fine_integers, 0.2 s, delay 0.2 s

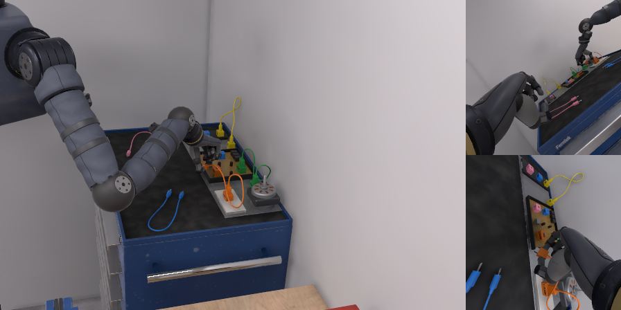R 480 -337 62, 10 -24 -97, 91 41 -1, 7, tips 20 31 107, 18 61 108, 6 45 62, -10 43 55, -22 42 51. L 367 114 123, 50 -55 -67, -45 50 -74, 8, tips 17 -30 106, 18 -64 108, 6 -43 74, -10 -40 66, -21 -39 60. Base. Camera -522 -1375 841, 65 61 -45, 70 -71 6
47967,-33747,6180,15897,24453,-2179,719,1984,3107,10672,1787,6108,10808,645,4543,6217,-991,4338,5521,-2244,4181,5087,36703,11406,12254,-9398,24544,-10888,848,1727,-3017,10644,1756,-6418,10779,612,-4310,7396,-981,-4022,6597,-2133,-3884,5958,0,0,0

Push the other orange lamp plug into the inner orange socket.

51234,-33002,8119,10388,23389,-3836,0,1985,4507,9872,2087,4608,10008,648,4545,6208,-993,4313,5528,-2211,4176,5111,36695,11428,12252,-9400,24548,-10892,887,1706,-3021,10655,1741,-6371,10758,608,-4328,7426,-986,-4017,6602,-2109,-3887,5963,-3,0,-4
